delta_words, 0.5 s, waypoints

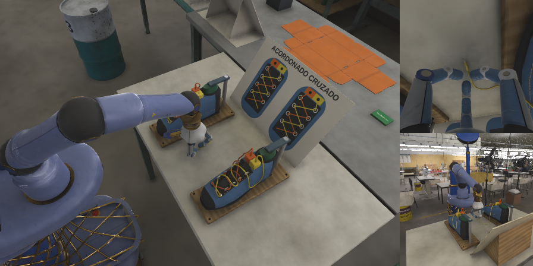R -13 832 570, 8 100 4, 29 -6 96, 14, tips 0 -15 133, 13 8 132, -13 7 132. Base. Camera 856, 0 79 61, 100 0 0

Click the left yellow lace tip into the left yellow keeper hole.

R right 7 down 1 away 2 tipnear 2 cw 10 tipleft 5 close 1t500500500i500500500m501500500 B500500500
